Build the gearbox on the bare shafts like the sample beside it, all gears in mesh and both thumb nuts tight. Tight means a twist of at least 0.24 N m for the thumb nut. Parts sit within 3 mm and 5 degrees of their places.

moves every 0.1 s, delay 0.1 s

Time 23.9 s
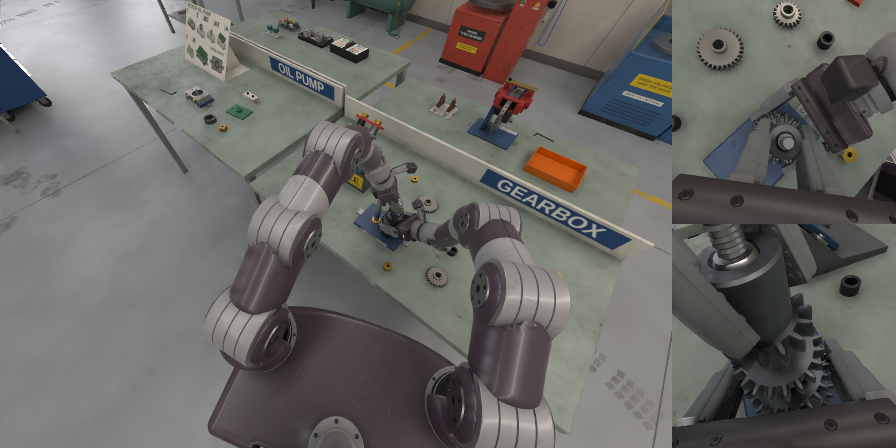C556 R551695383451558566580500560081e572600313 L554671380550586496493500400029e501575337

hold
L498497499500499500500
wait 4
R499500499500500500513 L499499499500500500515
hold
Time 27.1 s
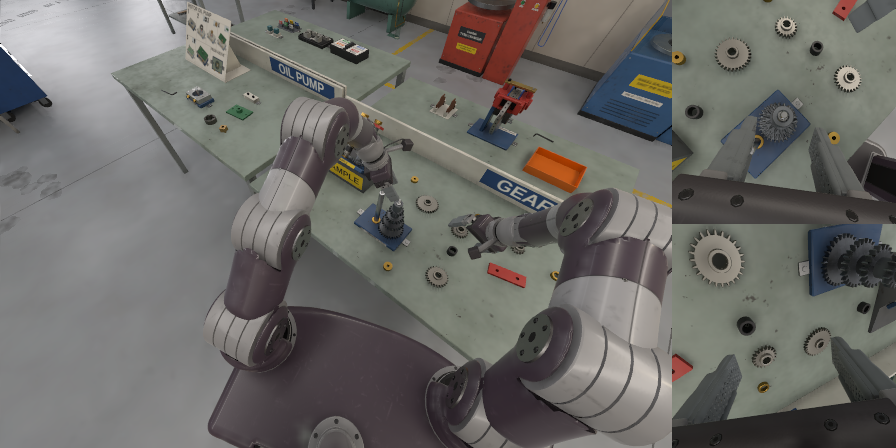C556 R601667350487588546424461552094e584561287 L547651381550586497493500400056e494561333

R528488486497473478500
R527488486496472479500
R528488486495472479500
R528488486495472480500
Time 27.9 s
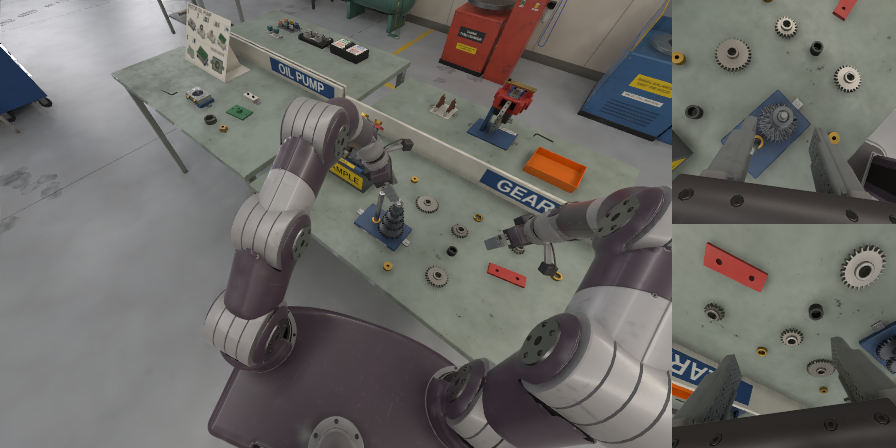C556 R624658340508594533404516478094e587555282 L547651381550586497493500400056e494561333

R528487486490471482500
R528487486489471483500
R528487486488471483500
R528487485487472484500
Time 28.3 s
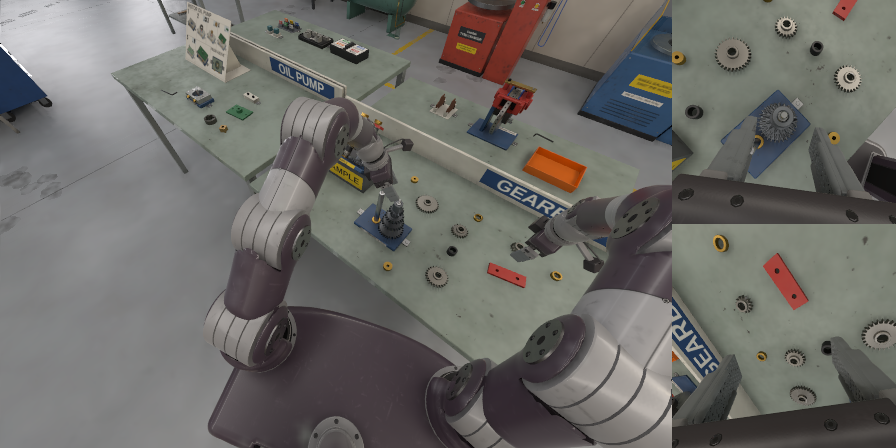C556 R635653334519595526427531439094e588553279 L547651381550586497493500400056e494561333

R527487485487472485500
R527486485486472485500
R528486486485472486500
R528486486484472486500
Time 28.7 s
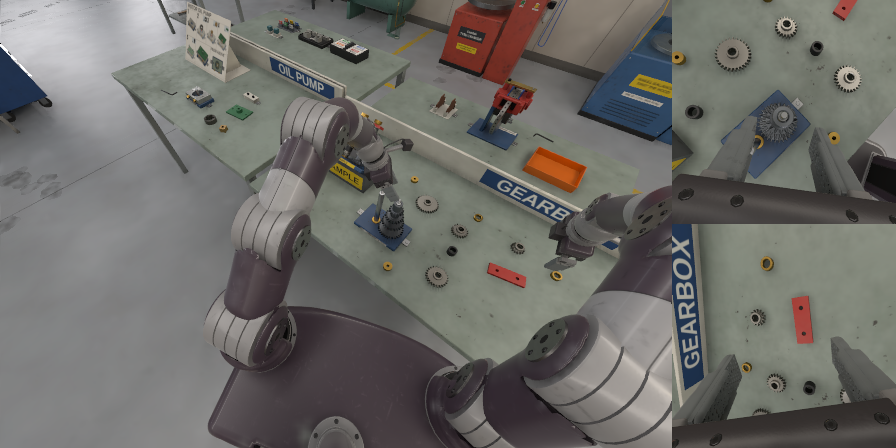C556 R646648328530594519465529411094e589552278 L547651381550586497493500400056e494561333

R526487486485473488500
R523488487486476489500
R519490489488481491500
R513492492490487493500
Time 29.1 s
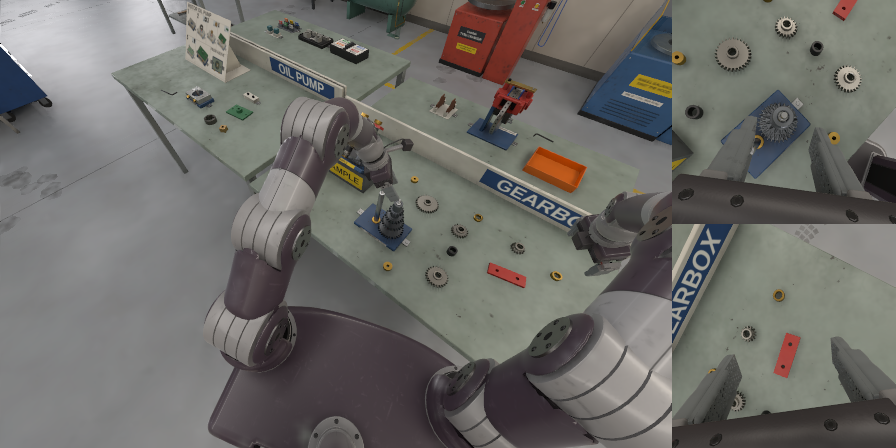C556 R658643323540591512506511401094e591551277 L547651381550586497493500400056e494561333

R507494495494492496500
hold
R500498499
hold
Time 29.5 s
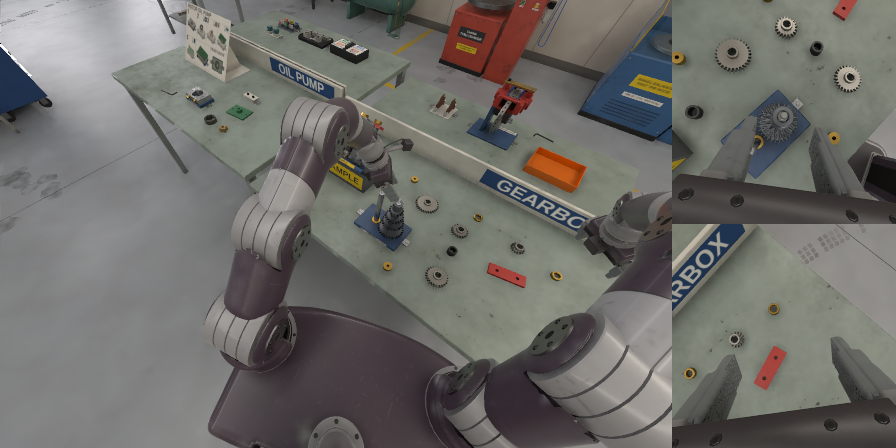C556 R662641320544589509520500402094e592551276 L547651381550586497493500400056e494561333

R499499499500500500500
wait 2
B501500497
B503498488
B507496475
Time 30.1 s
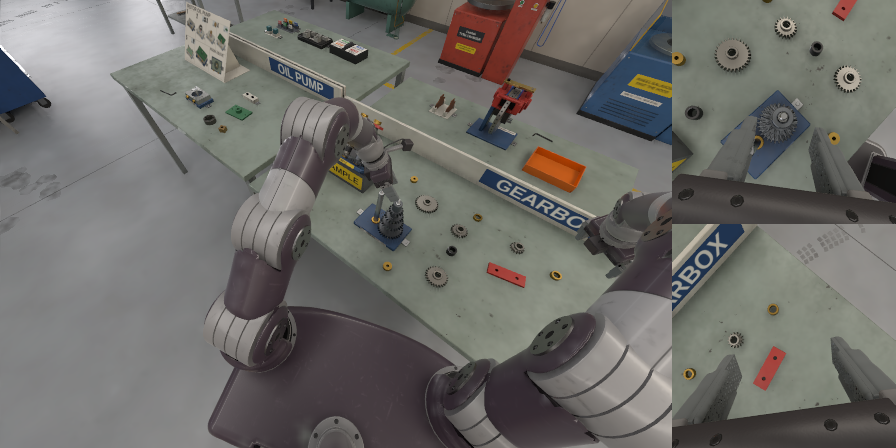C556 R662641321544589509520500402094e592551277 L547651381550586497493500400056e494561333

B511493462
L501499500500500501500 B515492450
B518490440
B520488431
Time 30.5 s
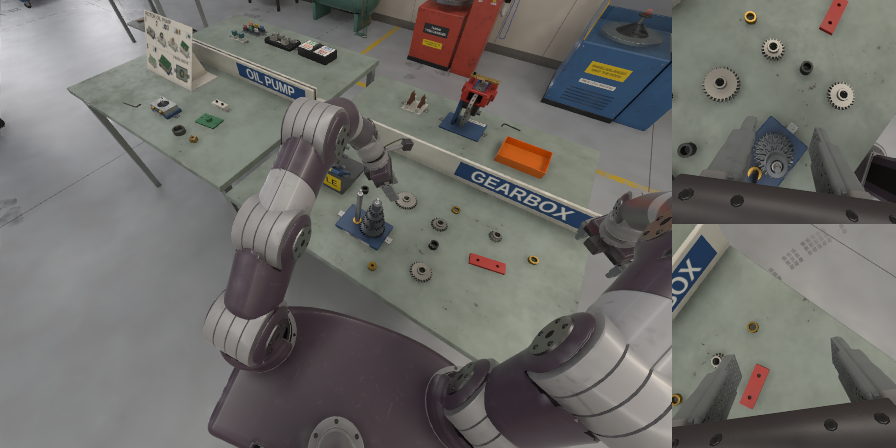C556 R662641321544589509520500402094e591551278 L547651382550587497493500400056e492561332

B522487425
L500499498 B523486421
L500499498 B523486421
B522486422
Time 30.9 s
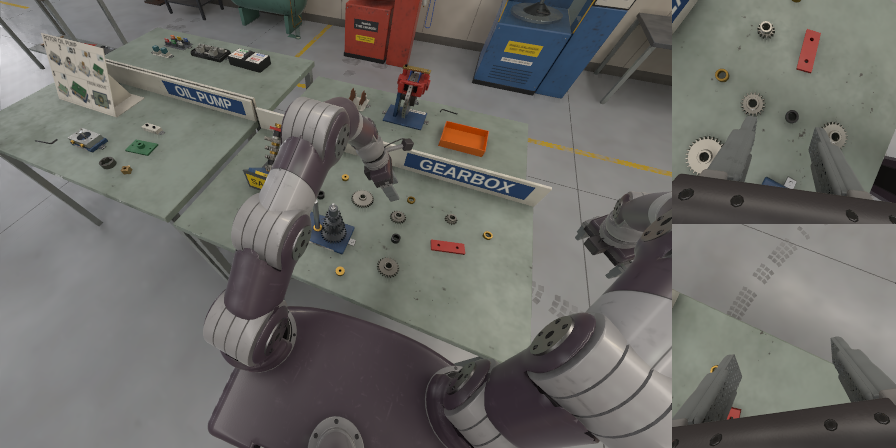C556 R662641320544589509520500402094e590551278 L547651381550587497493500400056e490561331

B521487426
B519488431
B517490440
B514492450
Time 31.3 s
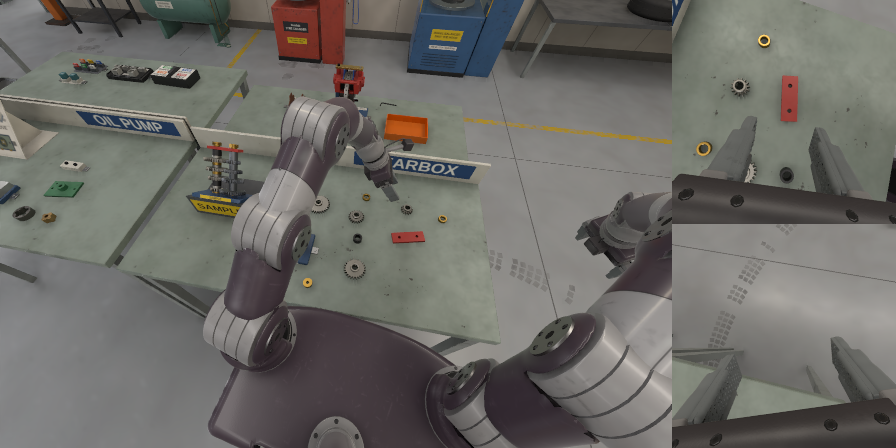C556 R662641320544589509520500402094e590551277 L547651381550587497493500400056e491561331

B511494463
B507496476
B504498489
hold
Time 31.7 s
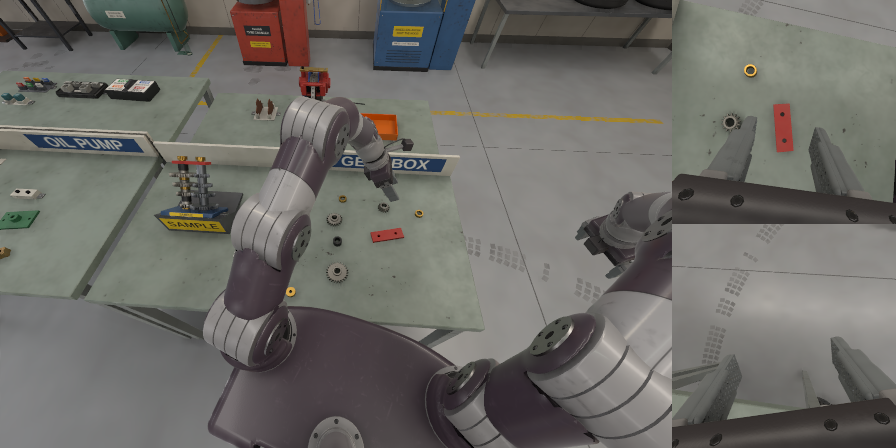C556 R661641320544589509520500402094e591551276 L546651381549587497493500400056e493561332

hold
hold
hold
hold
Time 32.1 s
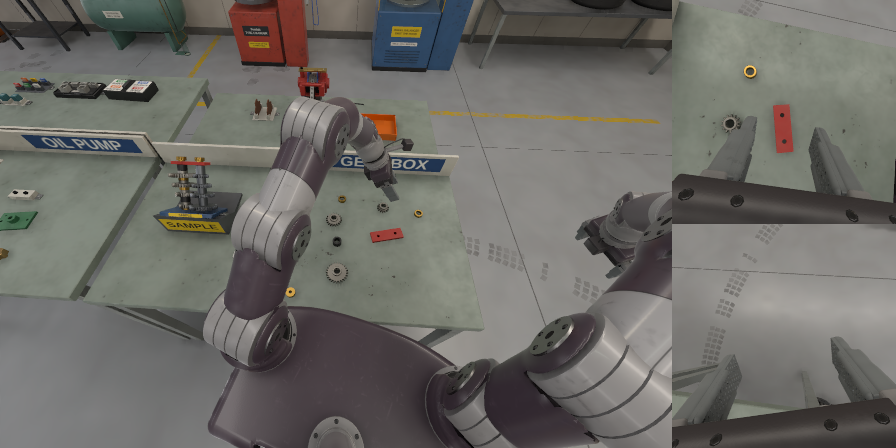C556 R662641320544589509520500402094e592551277 L547651381550587497493500400056e494561333

L500510507500495497500
L500522515500489494500
L500537526500482491500
L500547535502476488500
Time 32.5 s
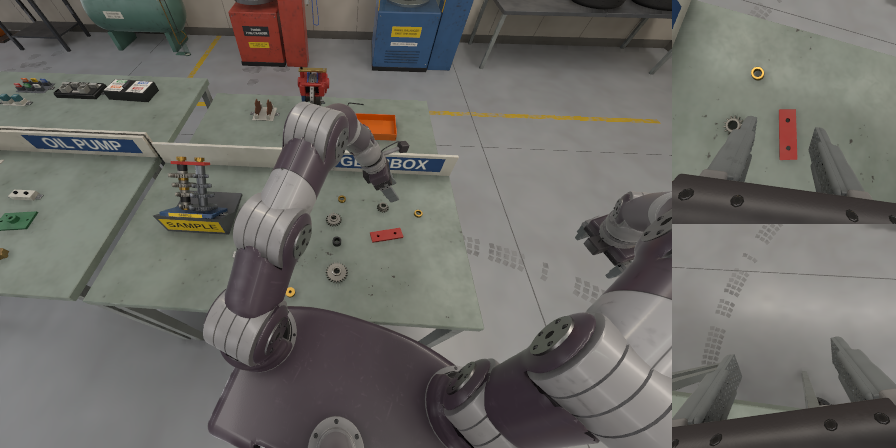C556 R662641321544589509520500402094e592551277 L547657386554584502503500400056e494564335

L499553539503473486500
L498553539504472487500
L497550535505474488500
L497545527506477490500
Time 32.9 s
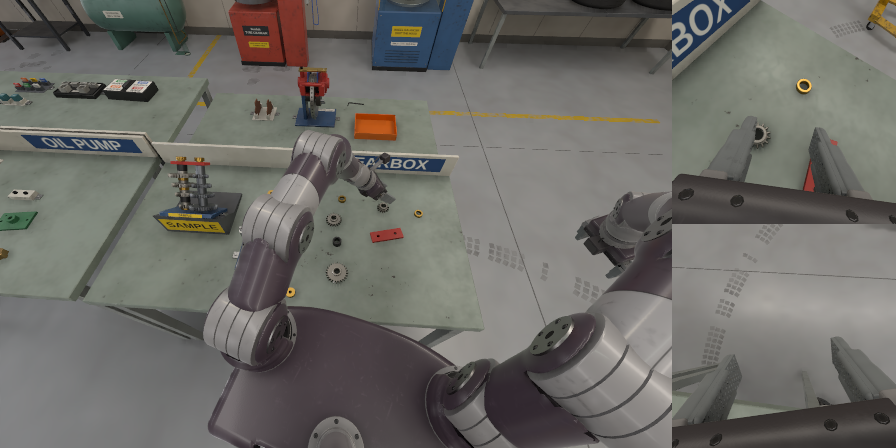C556 R662641320544589509520500402094e592551276 L548679401563573526539499408056e494583342

L497535516505485494500
L498526506503493498500
L498514502
hold
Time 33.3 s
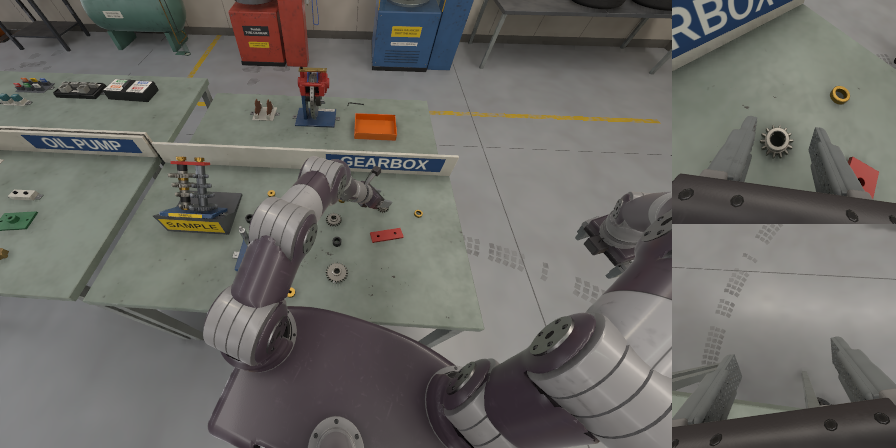C556 R662641320544589509520500402094e592551276 L547693407562567540554500416056e494600344

hold
hold
L503506501500500499488
L506514504
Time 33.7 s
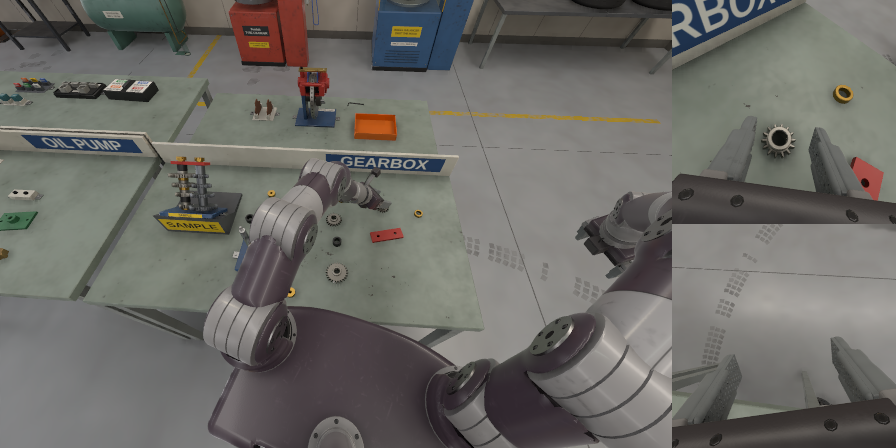C556 R662641320544589509520500402094e592551276 L547693408562567541555500416056e494601344

L508522505
L507523505
L504519502
L501511500501499500500
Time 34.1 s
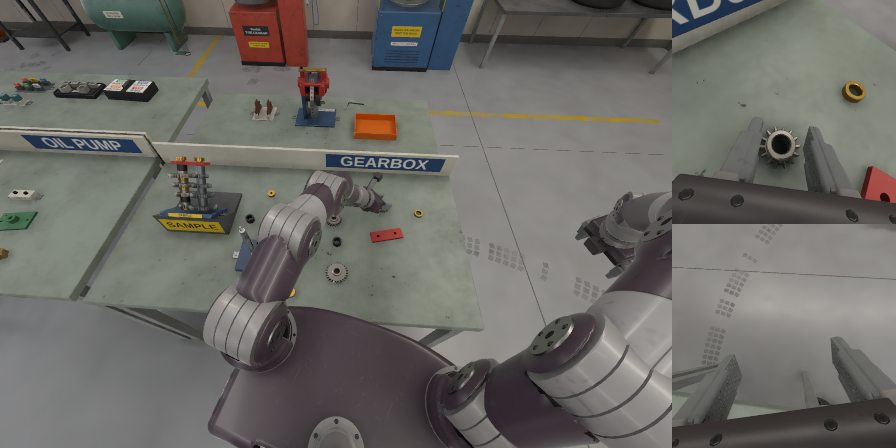C556 R662641320544589509520500402094e592551276 L550702410563567540554499416044e496611344

hold
hold
L499499499
hold
L499499499500500500460
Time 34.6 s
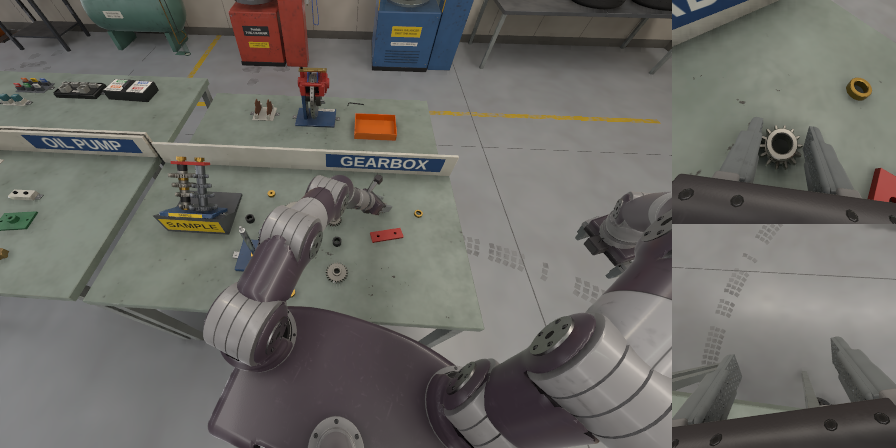C556 R662641320544589509520500402094e592551276 L551704410562567541555500417044e496615344

L499499499500500500460
L499499499500500500469
L499499499
L499498499
L499491499
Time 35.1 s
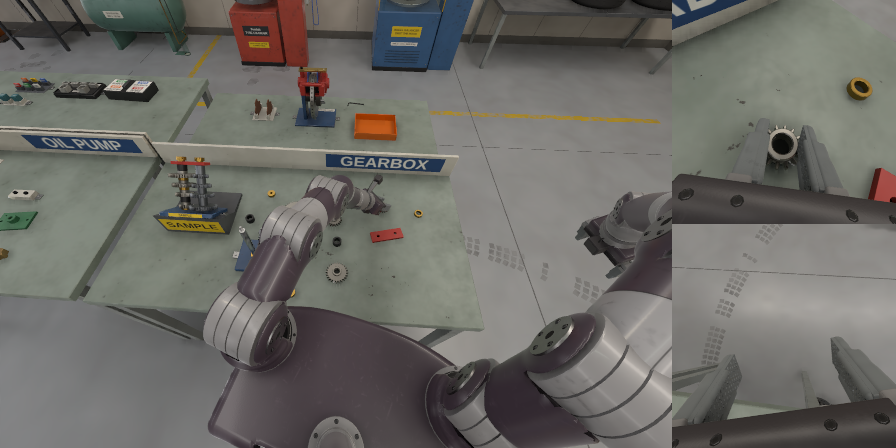C556 R662641320544589509520500402094e592551276 L551704410562567541555500417031e496615344

L499481499
L499468500
L499462499
L499467499
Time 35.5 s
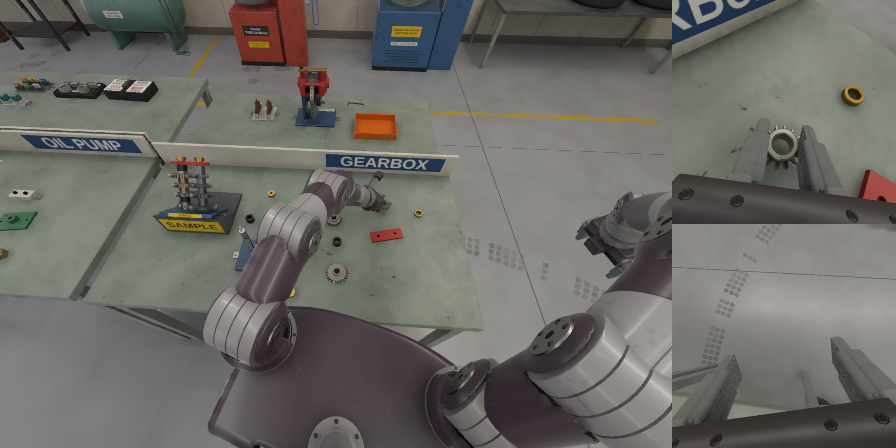C556 R662641320544589509520500402094e592551276 L551698410562567541555500417031e496608344

L499478499
L499489500
hold
L499498499
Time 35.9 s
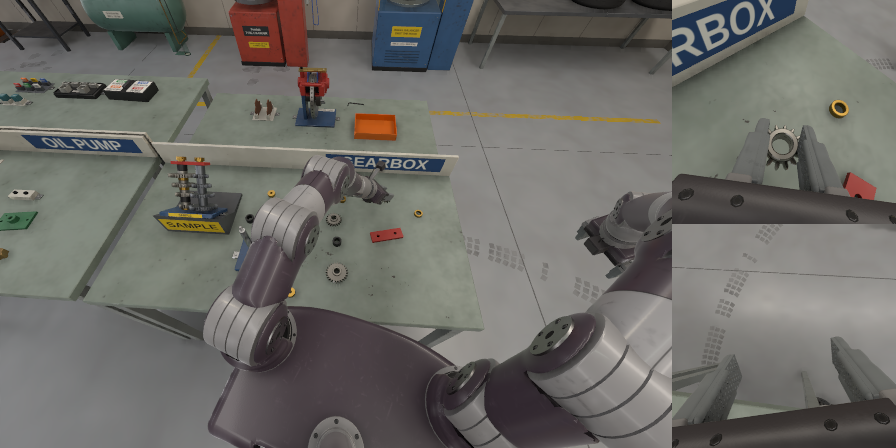C556 R662641320544589509520500402094e592551277 L551688410562567541555500417031e496599344

hold
hold
B499507500
B499518499
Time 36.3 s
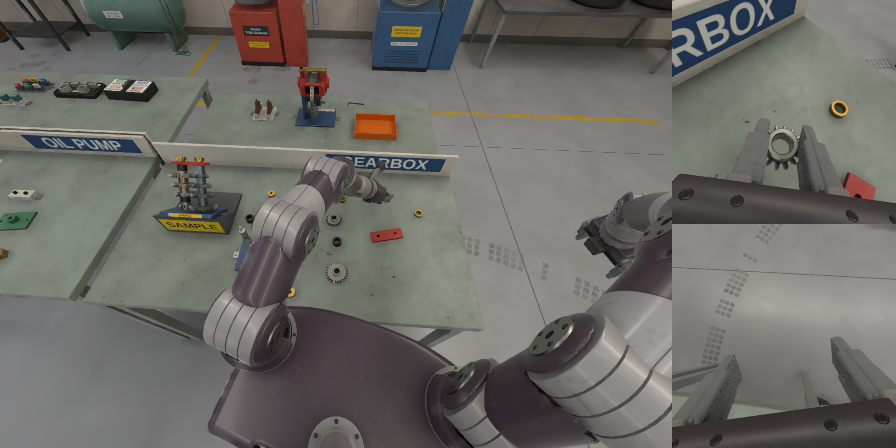C556 R662641320544589509520500402094e592551276 L551688410562567541555500417031e496599343

B498532498
B497544498
B496554498
B496561497
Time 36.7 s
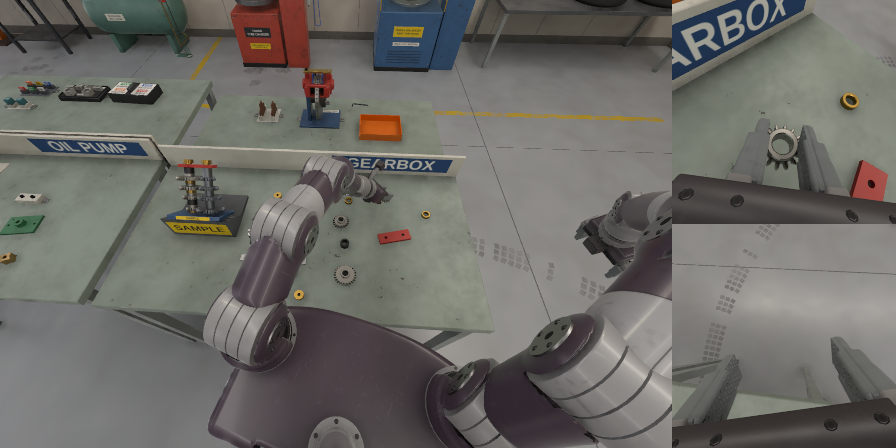C556 R660642321544590509520500402094e590551277 L549688411562567541555500417031e494599344

B496565497
B496566497
B496564497
B496559497
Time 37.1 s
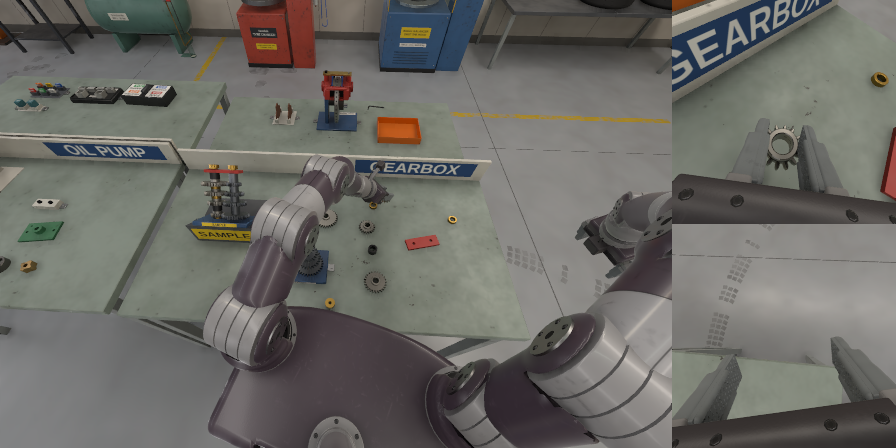C556 R662641320544589509520500402094e592551276 L550688410562567541555500417031e496599344

B496551498
B497540499
B498528499
B499515499
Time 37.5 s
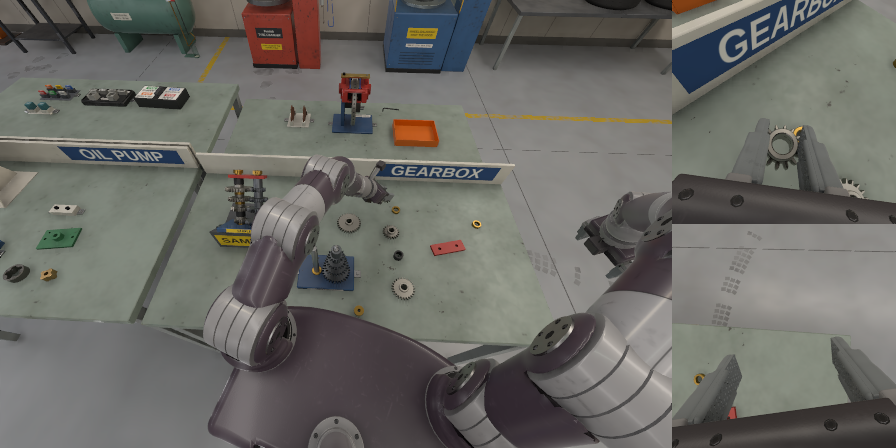C556 R662641320544589509520500402094e594551276 L551688410562566541555500417031e498599343

hold
hold
hold
hold
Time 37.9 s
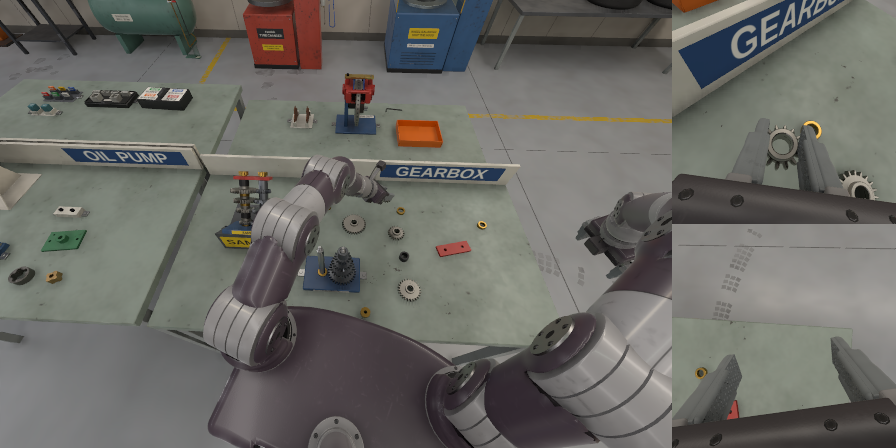C556 R662641320544589509520500402094e592551276 L551688410562567541555500417031e496599343

hold
hold
hold
hold
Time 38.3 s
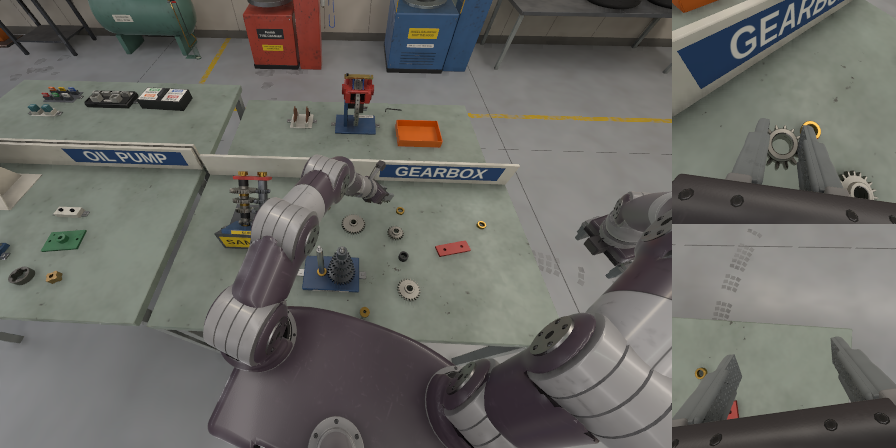C556 R662641320544589509520500402094e592551276 L551688410562567541555500417031e496599343

L492493490500502500500
L483486480500505500500
L472478467500508500500
L464474458500511500500
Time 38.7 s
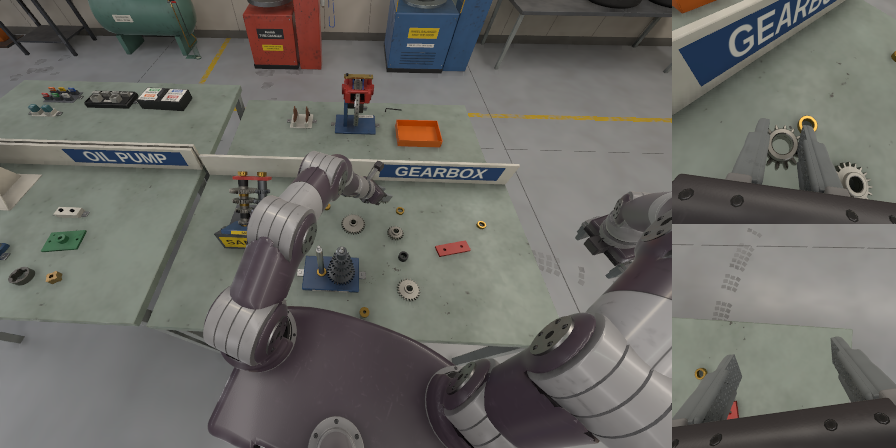C556 R662641320544589509520500402094e592551276 L547686407563567540553500415031e494594342

L461471452499513499500
L461470451499513499500
L461470451499513500500
L461470451499513500500
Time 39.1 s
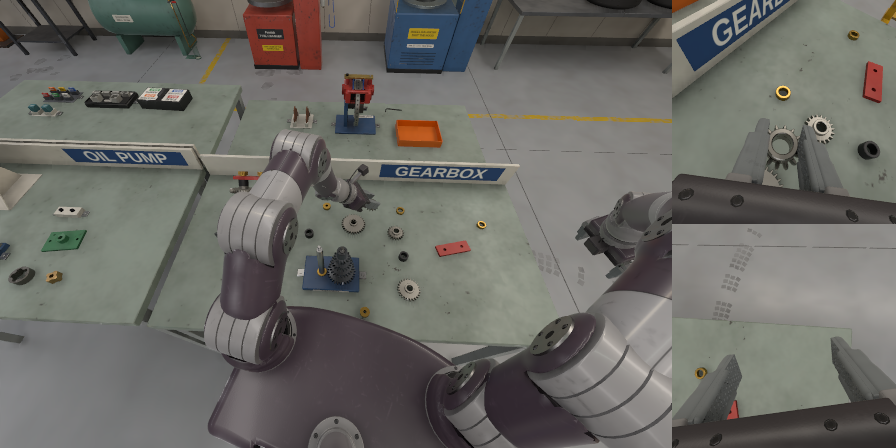C556 R662641320544589509520500402094e592551277 L533674389569566530539501408031e483577338

L461470451499513500500
L462471450499513500500
L462471450499513500500
L462471450499512500500
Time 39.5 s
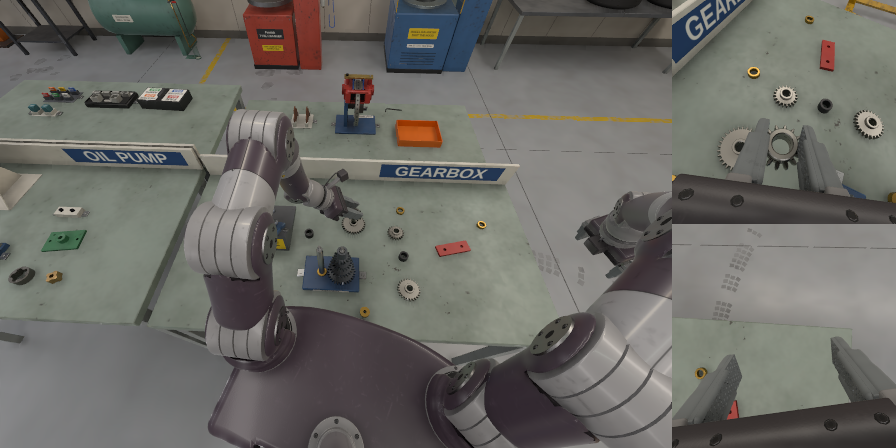C556 R662641321544589509520500402094e592551277 L517662369572567517522501403031e472562329

L462471450499510500500
L461473451499508499500
L460480458
L462490467
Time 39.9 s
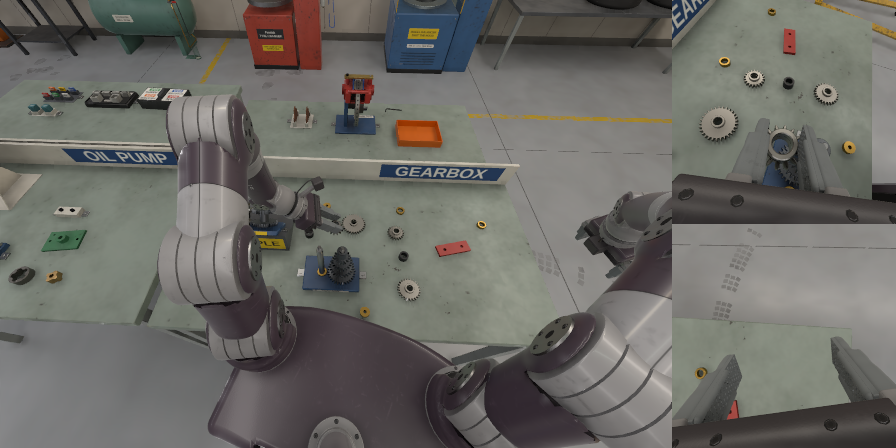C556 R662641321544589509520500402094e593551277 L501651349574567508509501400031e461550317

L473503480
L486513490
L495512496
hold
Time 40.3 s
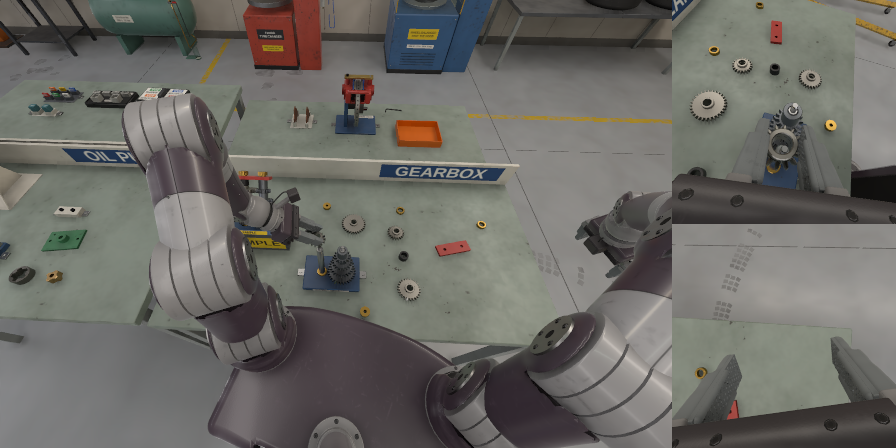C556 R662641321544589509520500402094e593551277 L491651340575566506508500400031e454549314

hold
hold
hold
L501500498500499500500
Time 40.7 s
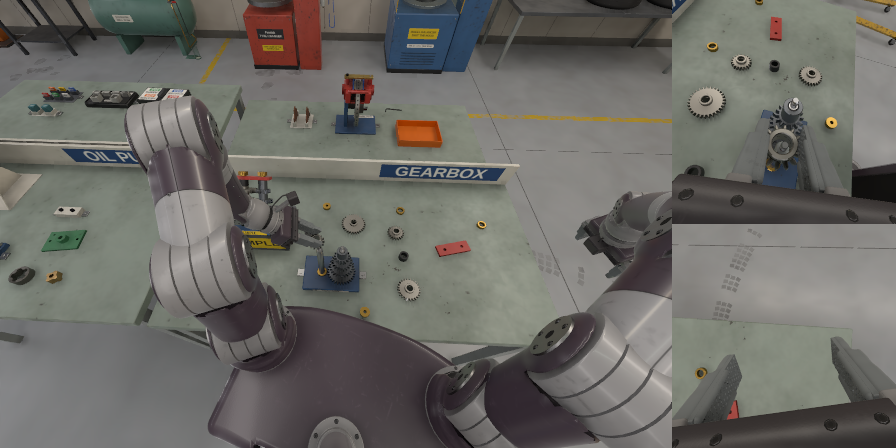C556 R662641321544589509520500402094e593551277 L490653340574567506508500400031e453550315

L502502498
L503502497500498500500
L503502496500498500500
L503502496500498500500
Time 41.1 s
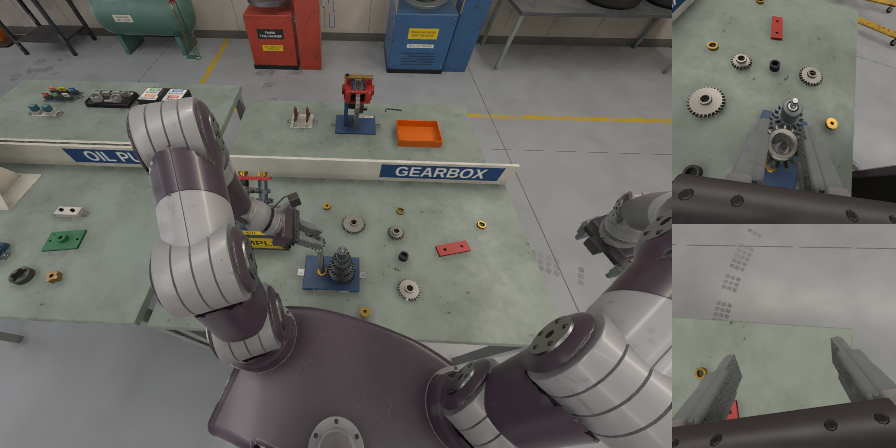C556 R662641321544589509520500402094e593551277 L491653339574567507509500400031e454550315

L502503497
L501504498
L500504498
L500504499
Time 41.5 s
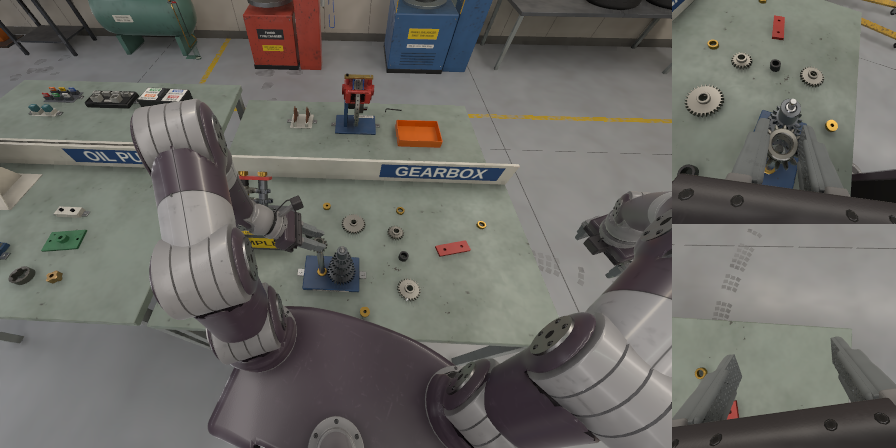C556 R662641321544589509520500402094e593551277 L492655339574567508511500401031e454551315

L499504499
L499504499
L499505499
L500505499
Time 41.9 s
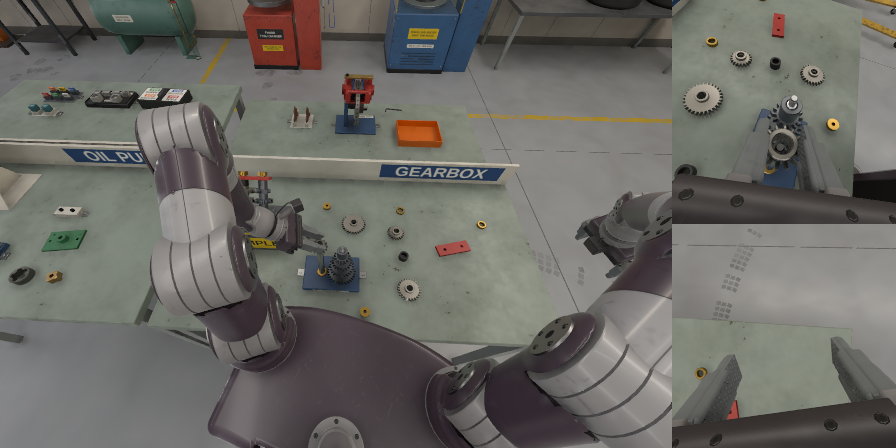C556 R662641321544589509520500402094e593551277 L492657338574567508511500401031e454553316

L500504499
L499504499
L499504499
L499505499
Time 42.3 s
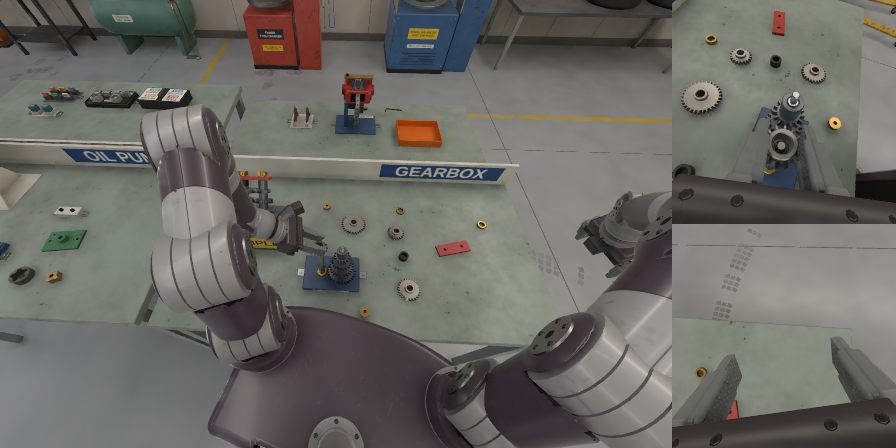C556 R662641321544589509520500402094e593551277 L492660338574567508511500401031e453554318

L499504499
hold
L500500499
hold
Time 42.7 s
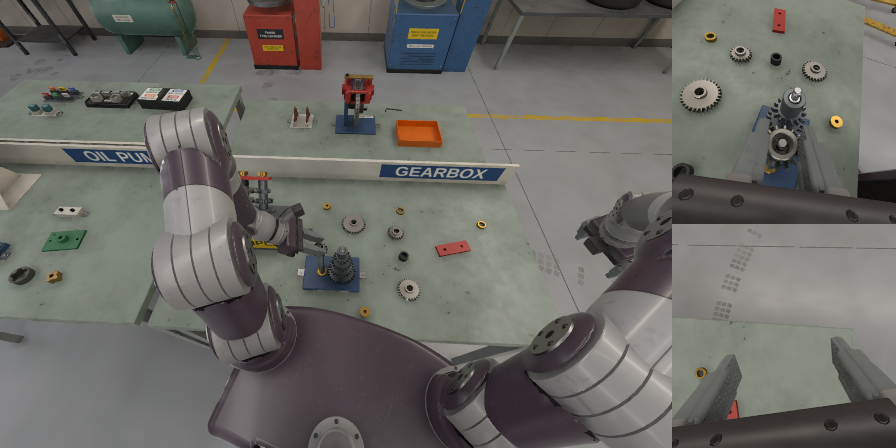C556 R662641321544589509520500402094e593551277 L492661338574567508511500401031e453556319

hold
L499509498
L499521498
L500533499
L500541499
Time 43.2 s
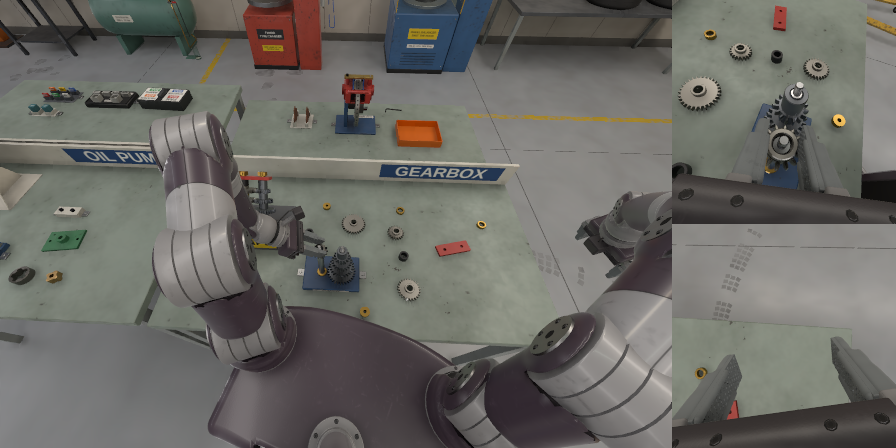C556 R662641321544589509520500402094e593551277 L492666339574567509511501401031e452560321

L500545499500499500500
L500545498
L500541498
L500535498
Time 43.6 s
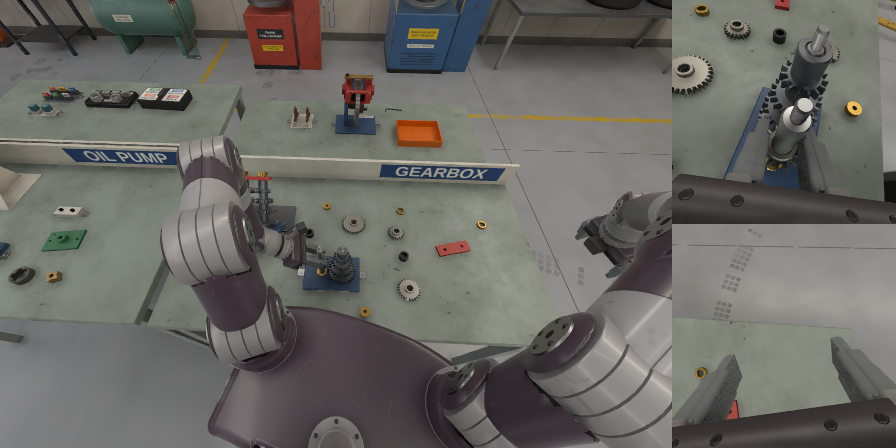C556 R662641321544589509520500402094e593551277 L492684338574566508511500401031e450577330

L500526498
L500517498
L500508498
hold
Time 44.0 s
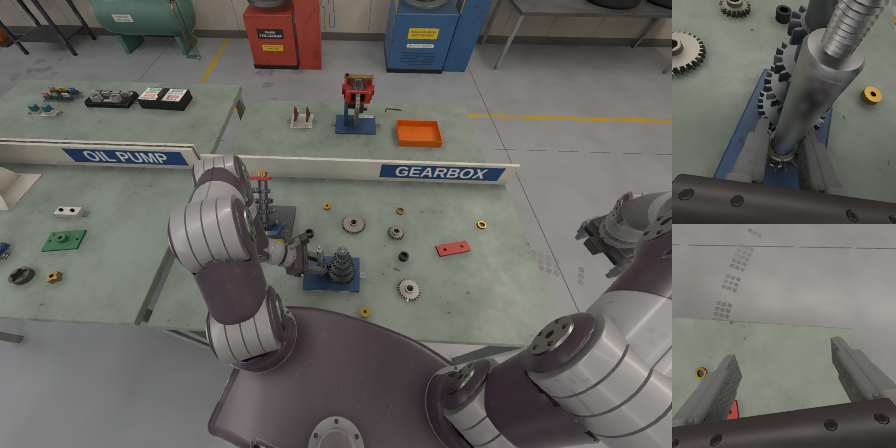C556 R662641321544589509520500402094e593551277 L492695338574567509512500401031e449588332

hold
hold
L500500498
L499502498500501500500
L499504498
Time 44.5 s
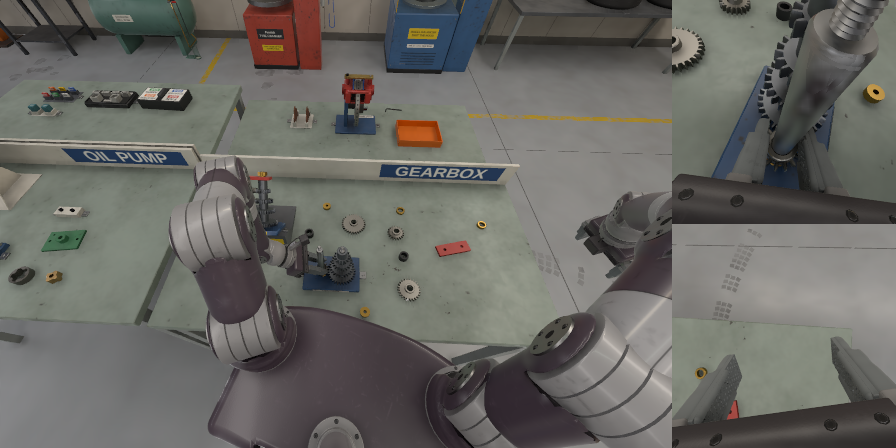C556 R662641321544589509520500402094e593551277 L492696338574567509512500401031e449589333

L499505498
L499504498
L500504498
L500504498
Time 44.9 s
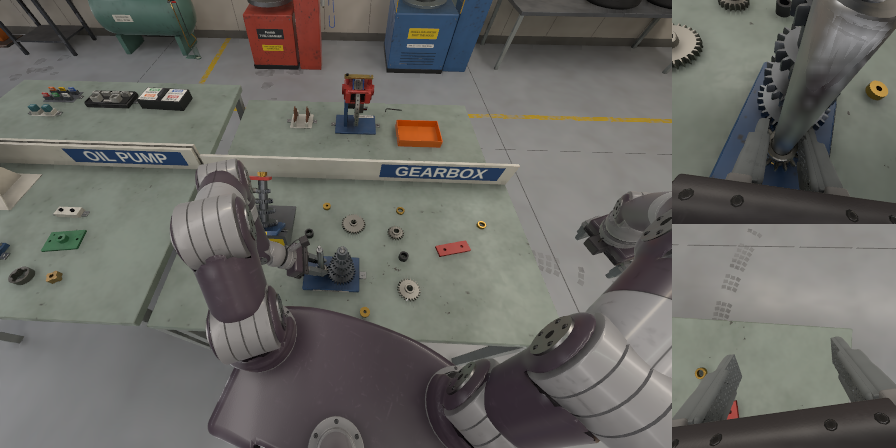C556 R662641321544589509520500402094e593551277 L492698338574567509511500401031e449591333

L500504498
L499503498
hold
L500499499500500500500
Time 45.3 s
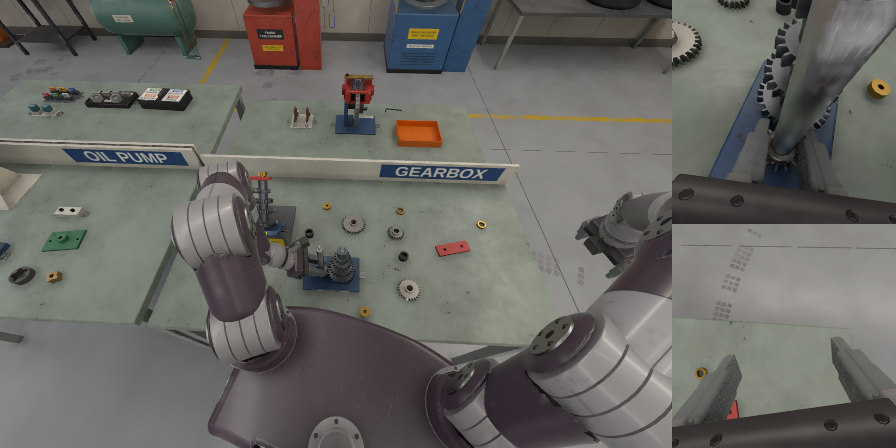C556 R662641321544589509520500402094e592551277 L492699339574566509511500401031e448593334

hold
hold
hold
hold
hold
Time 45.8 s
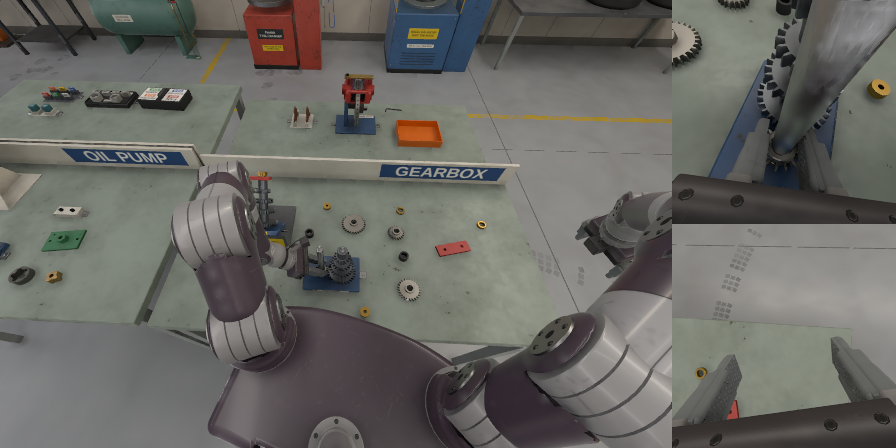C556 R662641321544589509520500402094e593551277 L492699339574566509511500401031e449592333

L499499498500500500513
hold
L500500498499501501500
hold
L499499499500500500500
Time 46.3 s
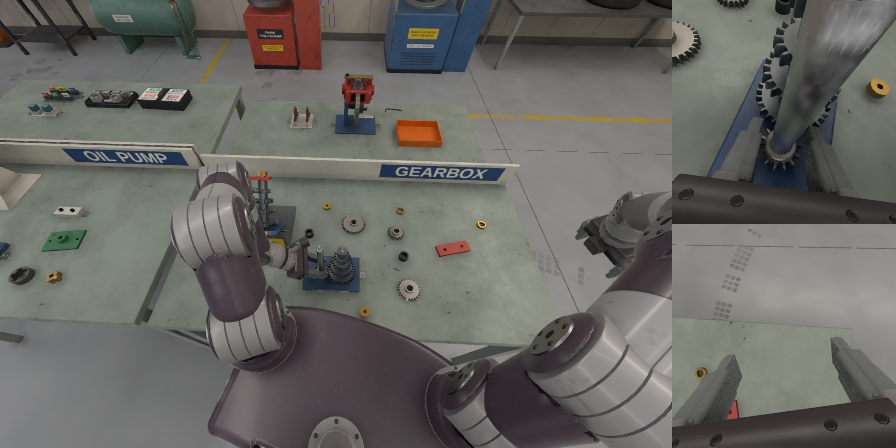C556 R662641321544589509520500402094e593551277 L492699338574567508511500401044e449592334

L492493498
L484484498
L481470498
L483457498
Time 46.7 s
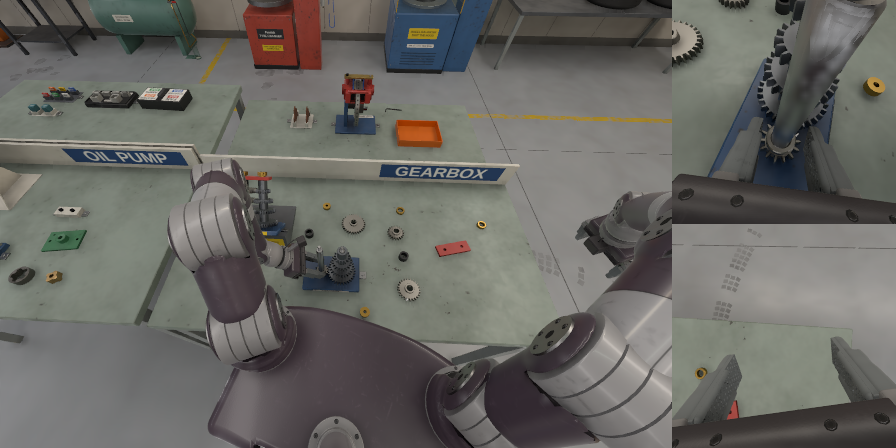C556 R662641321544589509520500402094e593551277 L489697338574567508511500401044e446589332

L500449500500501500500
L520448502
L534449502499503500500
L538450502499505499512
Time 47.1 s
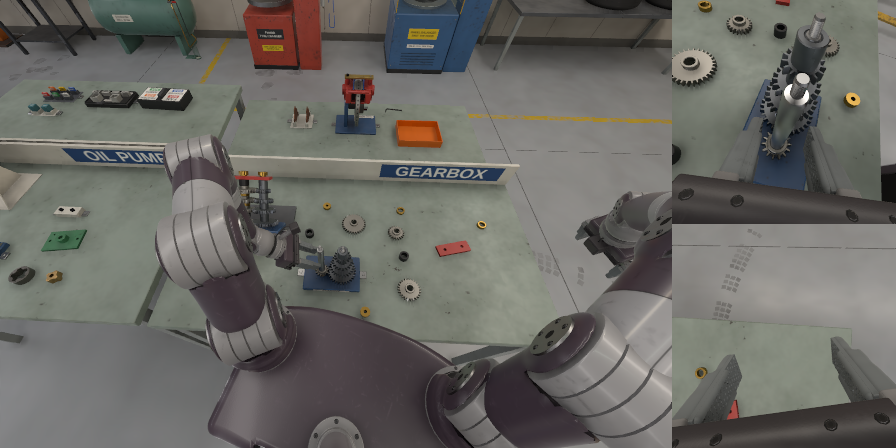C556 R662641321544589509520500402094e593551277 L489678338573567508511500401044e449571327

L541452501500506499500
L544456500500506499500
L549465498500505499500
L555476496500505499500
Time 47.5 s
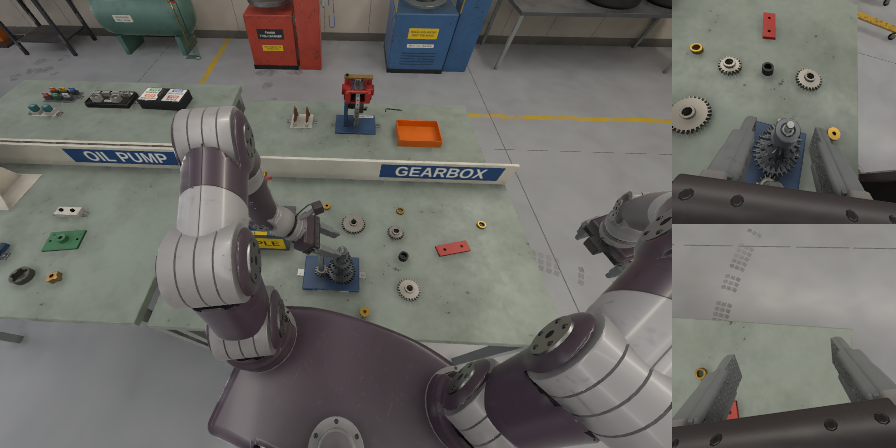C556 R662641321544589509520500402094e592551277 L505659339573568503504500400056e463554318

L558491496500505498500
L559506497500505498500
L554520503500505499500
L547531509500505499500
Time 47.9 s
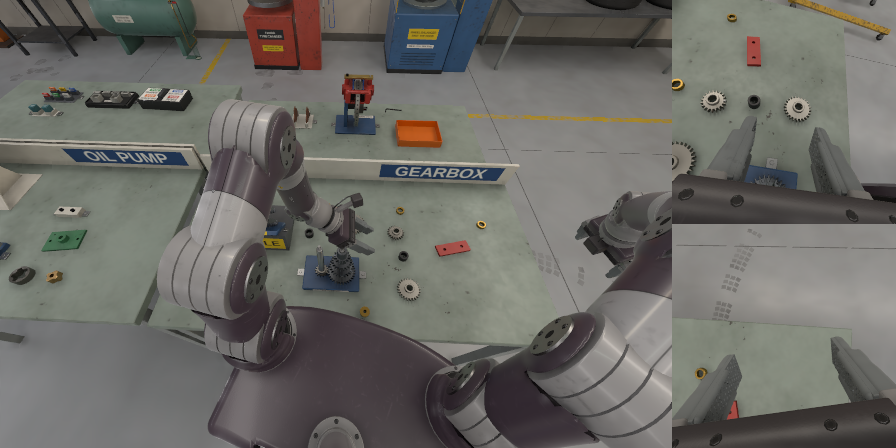C556 R662641321544589509520500402094e592551277 L528655338574568497497500400056e478552316

L539540515500505499500
L533545519500505499500
L528547523500505499500
L525548524501504499500
